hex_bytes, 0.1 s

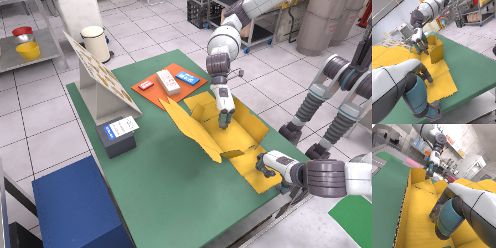R 142 710 661, -4 97 -25, 7 -24 -97, 0, tips 30 54 100, 27 55 151, 8 54 93. L 274 717 425, -5 100 7, 54 9 -84, 38, tips 22 -18 143, 22 -98 145, 9 -55 93. Base. Camera 731, -1 72 69, 100 1 0

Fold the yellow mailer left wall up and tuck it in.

800800800800800800FEF8008008008008008008008008008057C5800800800800ACA800800800800800800800800800800800800
